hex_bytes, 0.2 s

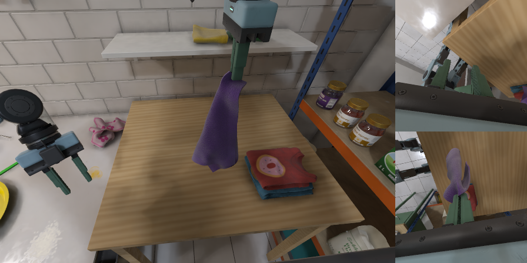R 78 158 334, 1 100 1, -13 -1 99, 2. L -308 401 224, 32 88 -34, 73 0 68, 41. Base. Head -6 45. Camera 1394, 0 70 72, 100 0 0

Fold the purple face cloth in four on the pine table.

800800800800800800FD9800800800800800800A12A4582B7F5800800
